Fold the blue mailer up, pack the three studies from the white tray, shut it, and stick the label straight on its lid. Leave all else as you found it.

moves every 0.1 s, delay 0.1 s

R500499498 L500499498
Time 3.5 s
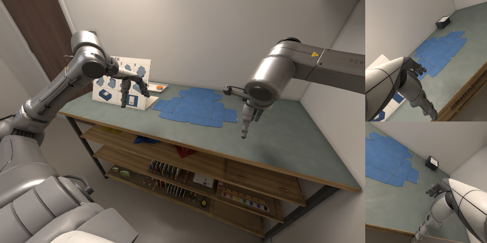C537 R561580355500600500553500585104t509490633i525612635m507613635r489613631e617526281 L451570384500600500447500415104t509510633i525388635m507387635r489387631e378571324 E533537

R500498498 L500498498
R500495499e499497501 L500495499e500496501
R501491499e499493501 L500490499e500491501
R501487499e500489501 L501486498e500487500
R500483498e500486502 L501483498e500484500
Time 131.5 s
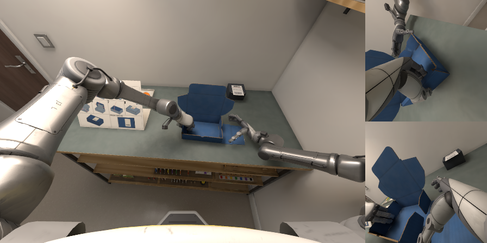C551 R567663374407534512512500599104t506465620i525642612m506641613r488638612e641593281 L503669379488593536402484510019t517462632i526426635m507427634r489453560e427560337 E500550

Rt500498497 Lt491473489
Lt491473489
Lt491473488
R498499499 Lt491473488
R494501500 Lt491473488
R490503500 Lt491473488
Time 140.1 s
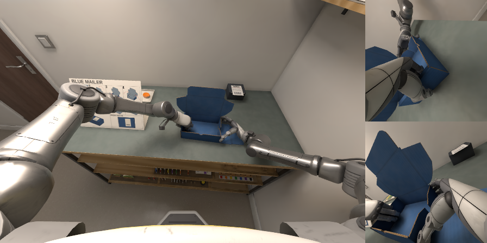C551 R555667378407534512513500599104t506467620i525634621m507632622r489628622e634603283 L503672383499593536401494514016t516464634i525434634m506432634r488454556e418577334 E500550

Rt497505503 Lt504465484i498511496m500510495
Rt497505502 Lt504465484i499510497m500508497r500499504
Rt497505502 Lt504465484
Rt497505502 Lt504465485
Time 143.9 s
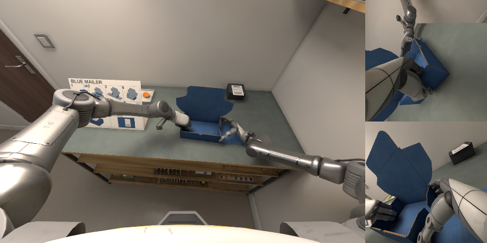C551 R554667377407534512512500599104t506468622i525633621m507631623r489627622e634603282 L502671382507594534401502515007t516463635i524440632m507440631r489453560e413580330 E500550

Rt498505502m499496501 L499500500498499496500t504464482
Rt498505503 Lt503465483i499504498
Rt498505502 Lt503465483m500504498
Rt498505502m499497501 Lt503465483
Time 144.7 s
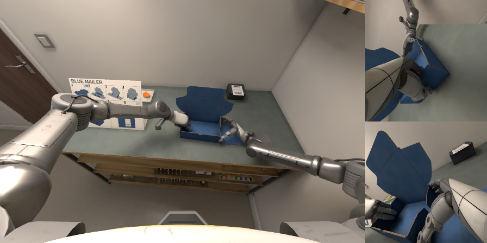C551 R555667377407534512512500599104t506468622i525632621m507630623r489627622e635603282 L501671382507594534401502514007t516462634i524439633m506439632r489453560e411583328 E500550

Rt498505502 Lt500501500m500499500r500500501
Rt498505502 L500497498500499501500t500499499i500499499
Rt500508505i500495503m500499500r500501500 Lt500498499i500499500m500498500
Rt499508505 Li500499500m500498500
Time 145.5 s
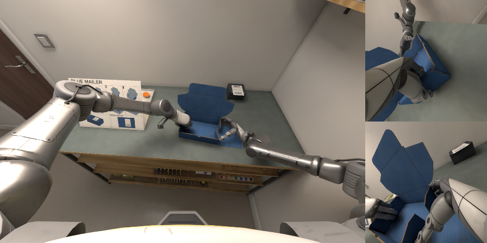C551 R554667376407534511512500599104t507477628i525626625m506628624r489627623e635603281 L502670382500594535401495514016t515468635i524436633m506436632r489453561e416575332 E500550

Rt499507503i500497502 Lt502484495i500501500m501501500r500502507
Rt499509502i500493504m500493504 Lt503472490i499510496m500511494r500499499
Rt500509501i500491506m500492507r500501500 Lt505463484i498516494m499517491r500500497
Rt499505499i500496503m500496503 Lt504465485i499511496m499514493r500500497
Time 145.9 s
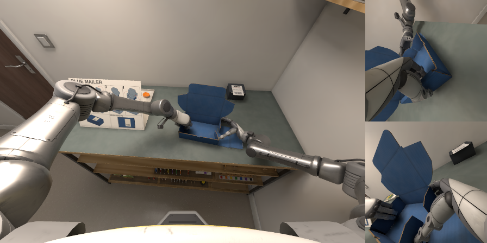C551 R554667376407534512512500599104t508485631i525621628m506624627r489626623e635603281 L502670382500594535401495514012t516463634i524435633m507436633r489455568e416574332 E500550

Rt499503499i500498501m500499501 Lt503471487m499513494r500499497
Rt499505500i500496502m500497501r500499500 Lt502473487i499507498r500499497
Rt499505501 Lt502473488m499512494
Rt499500500i500498501 Lt502473488i499509498m499514493r500499497
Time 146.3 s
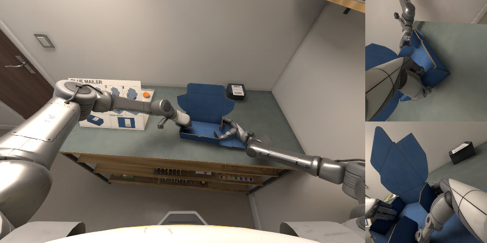C551 R554667376407534512512500599104t509492631i524617631m506619630r489626623e635603281 L502670382500594535401495514004t517458633i524438633m507437632r489454564e416574332 E500550

Rt498495499i500501500m500500501r500501500 Lt502473488i499509497m499515493
Rm500501500r500502499 Lt502472488r500499498
Rt499495499i500502500 Lt502472487
Rr500501500 Lt501473487m499516492
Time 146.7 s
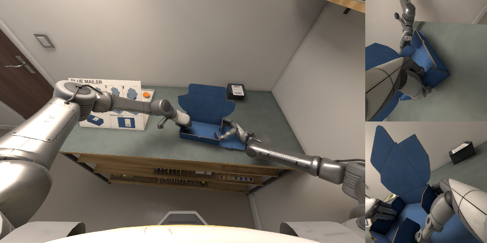C551 R554667376407534512512500599104t509488630i524618631m506618631r489627622e635603281 L502670382500594535401495514004t517458633i525438633m507437633r489453561e416575332 E500550

Rt499497499r500501500 Lt501473487
Lt501473487m499516491
Rm500500501 L498499498t501473487i499508497
Rt500499500r500499500 Lt501473487
L499499499t501473487
Rt500499500 Lt500473487m499517491
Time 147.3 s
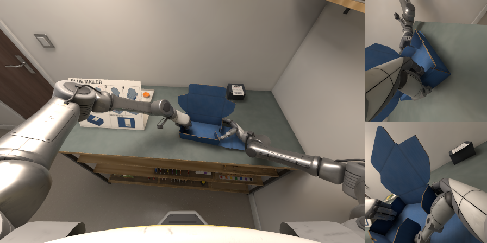C551 R554667376407534512512500599104t508485629i524619631m506619632r489628622e635603281 L501670382500594535401495514004t517458633i525438633m507437633r489453561e416574332 E500550

R500499499i501500500m500501500r500501500 Lt500473487
R504500498500502500500t499493498i501507496m500507496r500505497 Lt500473487
R508500496500504500500t498483492i500512491m500516488r500508493 Lt500473487m495517490
R509501495500504500500t498478486i500520484m500517485r500511490 Lt500473488i499507498
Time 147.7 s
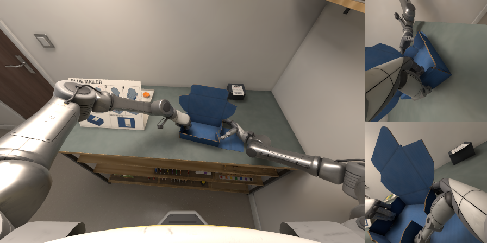C551 R555667376407534513513500599104t508483629i525620631m506621631r489628622e635603280 L502670382500594535401495514004t517458633i525438633m511438633r489453561e416574332 E500550

R509501496500504500500i499513488m500517485 Lt500473488
R504500494500504500500i500512489r500509492 Lt500473488m494518490
R497499490500503500500t500498497m500506495r500505495 Lt501473487m495518489
R492497488500503500500 Lt501473487
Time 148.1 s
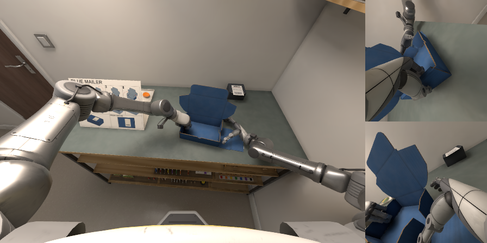C551 R559668375408534518519500598104t506462616i524638615m506641614r489640611e635607273 L501670382500594535401495514004t517458633i526438634m511438633r489453561e416574332 E500550

R495497488501504500500 Lt501473488
R497497487501504500500 Lt500474488m504514492
R498497488500504500500e472533467 Lt500475489i498511496
R500499492500503500500e481520481 Lt499475488
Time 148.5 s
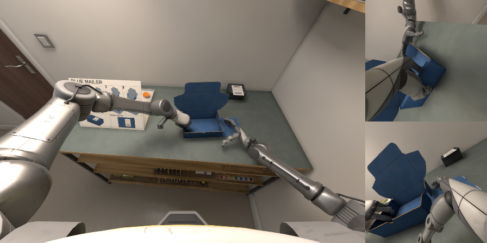C551 R558667371409534523524500597104t506461615i525642612m506643612r488643608e627623256 L501670382500594535401495514003t517457633i525436635m502440631r489453561e416574332 E500550

Lt499475489m499515491
R499499500 Lt499475489
Lt499475489m497516490
Lt499474488i499510496
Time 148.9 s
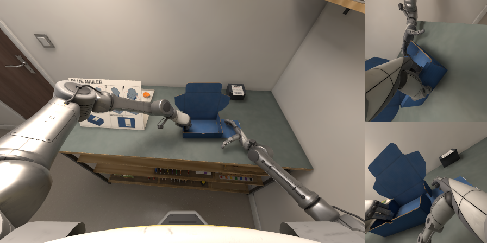C551 R558667369409534525527500596104t506461615i525642612m506643612r488643608e623628250 L502670382500594535401495514004t517458633i525437634m510439632r489453561e416575332 E500550

Lt499474488
R497498501500498500500 Lt499474488
R499498506500496500500 Lt499474488m500515491
R498499512500495500500e537450555 Lt499474488
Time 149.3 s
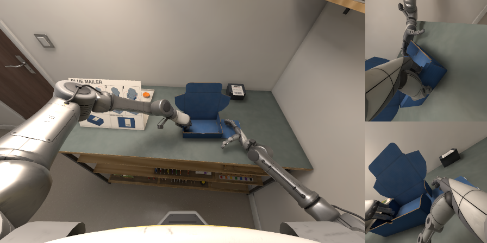C551 R557667369409534524526500597104t506461615i525642612m506643612r488643608e624627252 L502670382500594535401495514004t517457633i525436634m505439631r489453561e416575332 E500550

R505499512500495499500e538434568 Lt498475488
R513499511500496499500e524442556 Lt498475488
R512497512500494500500e507460546 Lt498475488
R509497521500490500500e493468554 Lt498475489
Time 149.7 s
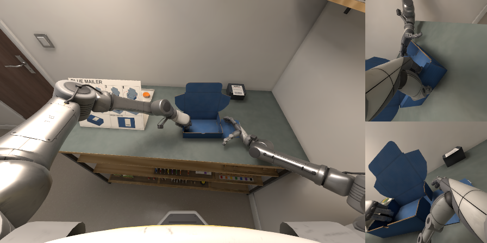C551 R560667374408534518519500598104t506461615i525642612m506643612r488643608e637605274 L501670382500594535401495514004t517458633i525437634m505440631r489453561e416574332 E500550

R506497527500487499500e483472560 Lt497475489
R494498523499488499500e479484548 Lt497475489
R484500514499492500500 Lt497475489
R486500505500496500500 Lt497475489
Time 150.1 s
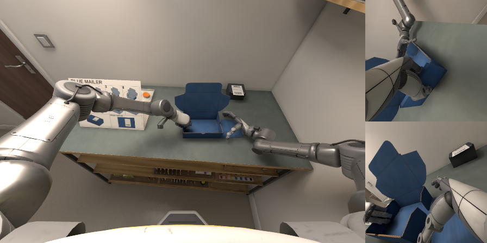C551 R561667383406534503503500600104t506461615i525642612m506643612r488643608e632594295 L501670382500594535401495514004t517458633i525437634m505440631r489453561e416574332 E500550

Lt497475489
Lt496475489
Lt496475489
R498499499 Lt496475489i499509497
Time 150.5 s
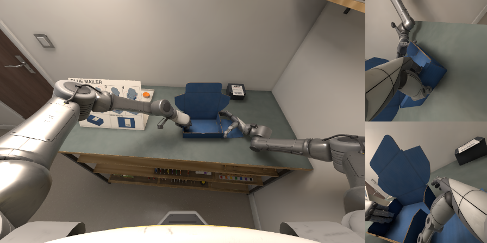C551 R558667385406534499499500600104t506461615i525642612m506643612r488643608e629594298 L501670382500594535401495514004t517458633i525437634m505440631r489453561e416574332 E500550

R494499499 Lt496475489
R491499499 Lt496475489m500515491
R489499498 Lt495475489
R489499498 Lt495475489
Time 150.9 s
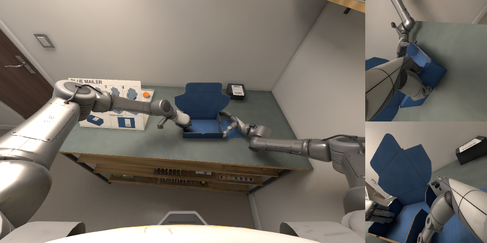C551 R556667385406534499499500600104t506461615i525642612m506643612r488643608e629595298 L501670382500594535401495514004t517458633i525436634m504440631r489453561e416574332 E500550

R489499498 Lt495475488
R490499499 Lt495474488
R492499499 Lt494473488
R494498500 Lt494472488i499507497
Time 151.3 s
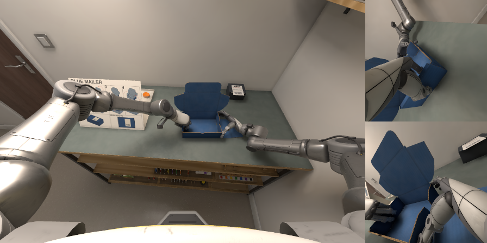C551 R553667385406534499499500600104t506460614i525642612m506643612r488643608e628596298 L501670382500594535401495514003t517460633i525438634m501442630r489453561e416574332 E500550

Lt494472488
Lt494472487
Ri500498502m500497502r500498502 Lt493472487
Rt500504503i500494506m500494506r500495506 Lt493472487
Rt501508506i500491509m500491509r500491509 Lt493472487m504513491
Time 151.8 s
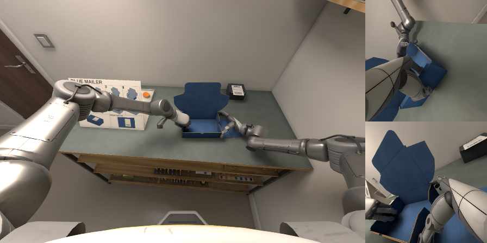C551 R553667385406534498498500600104t506460614i525642612m506643613r488643608e628595299 L501670382500594535401495514003t517460633i524438634m502442630r489453561e416574332 E500550

Rt501510510i500496504m500489510r500490510 Lt493472487
Ri500500499m500494505r500494505 Lt493472487
Rm500500499r500494504 Lt493472488
R494499499t500509505i500492505m500496501r500496503 Lt493471488m502513492
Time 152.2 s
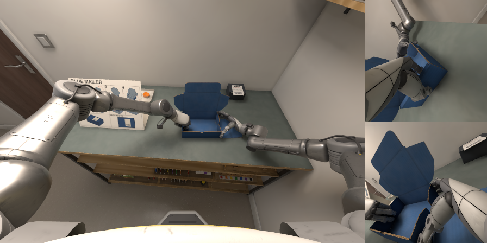C551 R553667385406534499499500600104t506465620i525639616m506634622r489633619e628596298 L501670382500594535401495514004t517460633i524439634m503442630r489453561e415574332 E500550

Rt499507503i500490507m500494502r500499501 Lt493471488
Rt499507503m500493503r500498501 Lt493471487m501512492
Rt499509505i500494504m500496502 Lt493470486i500505498m497510494
Rt499510506i501496503m500498501r500498501 Lt493469486i500504498
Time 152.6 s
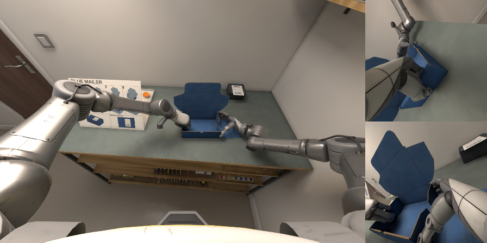C551 R553667385406534499499500600104t506463618i524636618m506633622r488631620e628596298 L501670382500594535401495514004t517461634i524440633m509442630r489453561e416574332 E500550

Rt499510507 Lt493469486
Rt499510507 Lt493470487m500512493
Rt499510507 Lt493471487
Rt499510506 L502502498t492470487
